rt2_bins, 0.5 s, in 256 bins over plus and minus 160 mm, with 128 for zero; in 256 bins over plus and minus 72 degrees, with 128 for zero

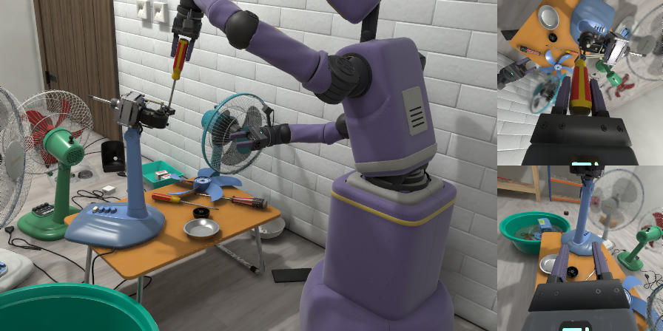R 494 111 521, 30 95 0, 91 -28 31, 36. L 506 311 807, 20 14 -97, 70 67 24, 29. Camera -560 1122 1053, 65 -66 -39, -70 -71 3

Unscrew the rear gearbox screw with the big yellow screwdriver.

0 128 128 128 128 128 128 121 128 128 128 124 126 148 254
